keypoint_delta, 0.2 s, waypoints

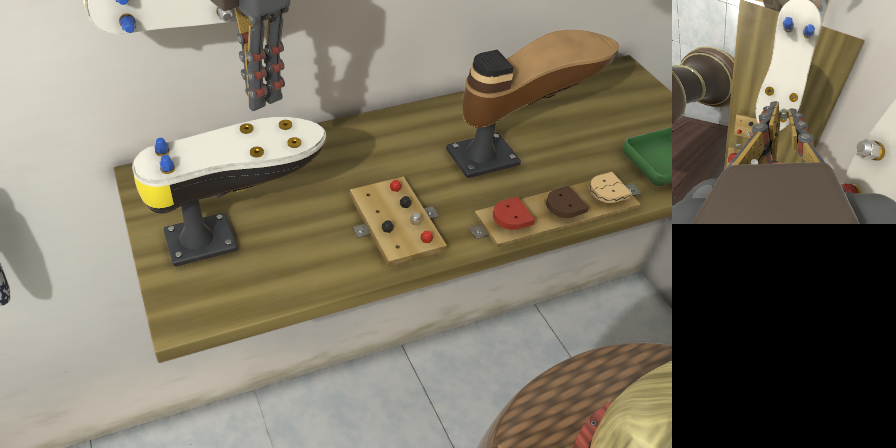R -92 545 759, 0 100 -1, -61 1 79, 14. Camera 787, 1 72 69, 100 -1 0

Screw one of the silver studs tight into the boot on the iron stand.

R482510506497501508498500495
